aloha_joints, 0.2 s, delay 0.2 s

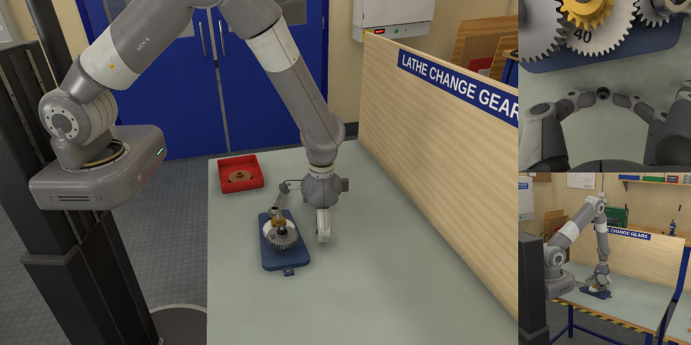R joints 1 47 12 108 -27 31 -79, 566 75 10, 0 0 -100, -8 100 0, 25, tips 0 -26 157, 30 125 157, 0 23 160, -30 123 158. Torso joints 860. Base. Camera 544 -642 619, -15 85 -51, 99 12 -9
[0.018, 0.819, 0.201, 1.888, -0.473, 0.545, -1.373, 0.17, 0.000, -0.026, 0.157, 0.030, 0.125, 0.157, 0.000, 0.023, 0.160, -0.030, 0.123, 0.158, 0.860, 0.000, 0.000, 0.000]

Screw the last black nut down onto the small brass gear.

[0.019, 0.819, 0.201, 1.889, -0.473, 0.545, -1.373, 0.08, 0.000, -0.020, 0.157, 0.030, 0.125, 0.157, 0.000, 0.014, 0.160, -0.030, 0.125, 0.157, 0.860, 0.000, 0.000, 0.000]
